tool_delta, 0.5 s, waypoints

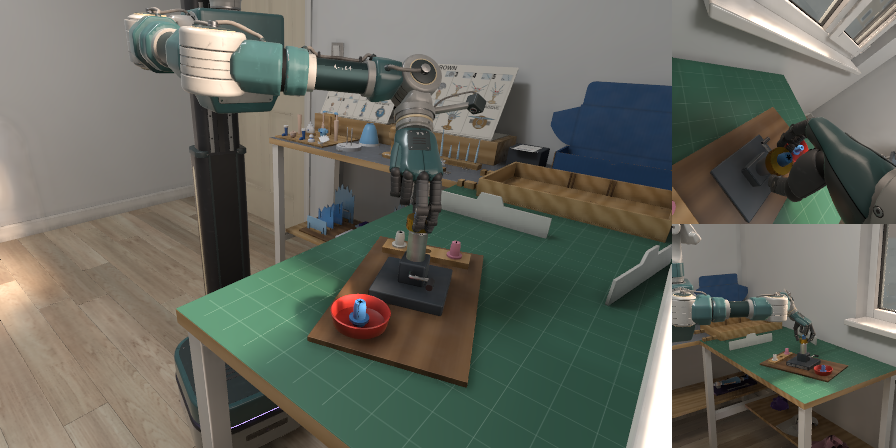R 144 237 605, 0 100 2, -3 2 -100, 41, tips 16 18 124, 25 74 126, 6 74 125, -9 42 56, -22 42 51. Camera 1179, 1 39 92, 100 -4 0

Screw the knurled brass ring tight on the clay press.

R499501499500500378509t500496500i499506500m500504500r500498507l500498507
